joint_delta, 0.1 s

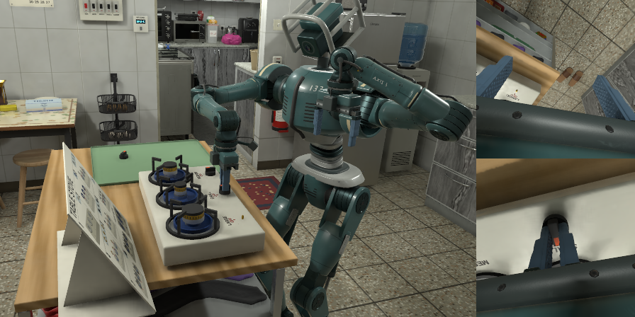R joints 85 8 -88 81 -95 91 -88, 465 28 95, 0 -1 -100, 33 94 -1, 11. L joints 115 72 -76 128 121 -114 63, 289 284 297, 0 1 -100, 1 100 1, 110. Torso joints 410. Base. Camera 1191 970 632, -60 -72 -35, -78 62 4

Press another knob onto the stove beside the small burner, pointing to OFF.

R499500499500499499500489 B500500500
